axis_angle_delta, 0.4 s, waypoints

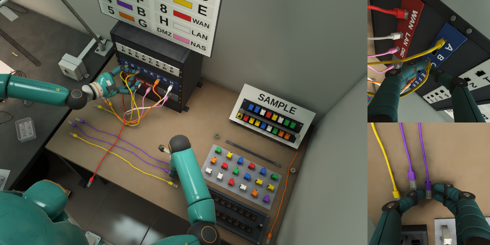R 487 -245 16, -1 0 -100, 100 1 -1, 18, tips 0 -17 144, 12 18 146, -12 17 146. L 672 50 213, 89 -35 -27, 42 45 79, 12, tips 0 7 145, 12 -11 144, -12 -33 147. Base. Camera 162 -394 1171, 40 17 -90, 46 -89 3

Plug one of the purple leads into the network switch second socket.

right position: -0.1 0.0 -0.1; rotation: 0.21 0.97 0.15 0.1; gripper: 2.1; thumb: 0.0 -0.3 0.1; index: 0.0 0.1 0.1; middle: 0.0 0.2 0.1
left position: 0.2 -0.6 -0.5; rotation: -0.13 -0.75 0.65 13.4; gripper: 0.0; thumb: 0.0 -1.6 -0.8; index: 0.0 2.2 -1.2; middle: 0.0 0.1 0.0
base: 0.0 0.0 0.0
